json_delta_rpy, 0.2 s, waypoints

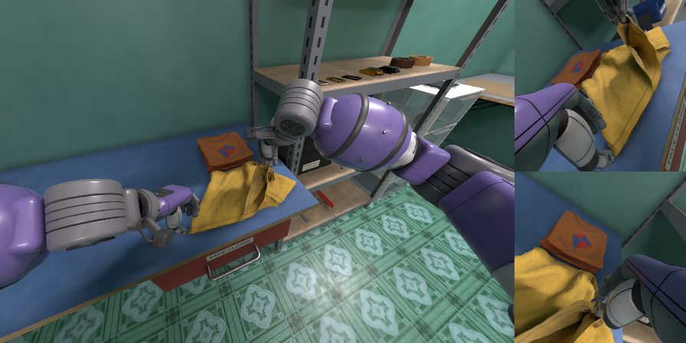R 558 -140 888, 0 0 -100, 100 1 0, 0, tips 16 51 120, 23 56 126, 3 50 123, -12 48 122. L 466 83 830, 6 0 -100, -90 44 -5, 32, tips 15 -23 124, 21 -70 125, 4 -71 125, -13 -71 122. Base. Head -14 41. Camera 200 -21 1192, 73 -19 -66, -25 -97 0

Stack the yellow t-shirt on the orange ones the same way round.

{"right": {"position": {"x": 0.0, "y": 0.1, "z": 0.0}, "thumb": {"thumb_x": 4.7, "thumb_y": 27.8, "thumb_z": -18.1}, "index": {"index_x": -4.0, "index_y": -28.0, "index_z": -14.0}, "middle": {"middle_x": 1.6, "middle_y": -6.3, "middle_z": -4.2}, "ring": {"ring_x": 0.0, "ring_y": -0.1, "ring_z": 0.0}}, "left": {"position": {"x": 1.8, "y": -1.8, "z": -3.0}, "rotation": {"roll": -0.6, "pitch": -0.4, "yaw": -7.5}, "grip": 0.37, "thumb": {"thumb_x": 0.1, "thumb_y": 1.3, "thumb_z": 0.0}, "index": {"index_x": 0.0, "index_y": -1.2, "index_z": 0.0}, "middle": {"middle_x": 0.0, "middle_y": -2.0, "middle_z": 0.0}, "ring": {"ring_x": 0.0, "ring_y": -1.0, "ring_z": 0.0}}, "base": {"forward": 0.1, "left": 0.1, "turn_left": 0.0}, "head": {"pan": -0.1, "tilt": 0.0}}
